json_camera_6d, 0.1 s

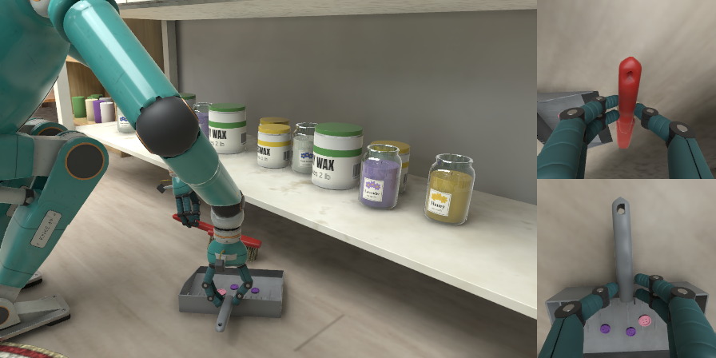R -95 274 964, -3 97 26, -100 -5 6, 23, tips 0 -21 146, 12 19 147, -12 20 147. L -223 124 1257, 23 95 23, 20 -28 94, 16, tips 0 17 145, 12 -16 146, -12 -17 146. Camera 628, 2 -95 -32
{"right": {"position": [-0.095, 0.274, 0.964], "rotation": [-0.073, 0.253, -0.965, -0.997, -0.045, 0.063], "gripper": 0.023, "thumb": [0.000, -0.021, 0.146], "index": [0.012, 0.019, 0.147], "middle": [-0.012, 0.020, 0.147]}, "left": {"position": [-0.223, 0.124, 1.257], "rotation": [-0.951, 0.171, 0.257, 0.204, -0.277, 0.939], "gripper": 0.016, "thumb": [0.000, 0.017, 0.145], "index": [0.012, -0.016, 0.146], "middle": [-0.012, -0.017, 0.146]}}

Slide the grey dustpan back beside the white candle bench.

{"right": {"position": [-0.095, 0.274, 0.964], "rotation": [-0.073, 0.253, -0.965, -0.997, -0.045, 0.064], "gripper": 0.005, "thumb": [0.000, -0.018, 0.145], "index": [0.012, 0.013, 0.147], "middle": [-0.012, 0.014, 0.147]}, "left": {"position": [-0.237, 0.136, 1.267], "rotation": [-0.981, 0.191, -0.013, -0.068, -0.286, 0.956], "gripper": 0.001, "thumb": [0.000, -0.002, 0.136], "index": [0.012, -0.002, 0.141], "middle": [-0.012, 0.001, 0.139]}}
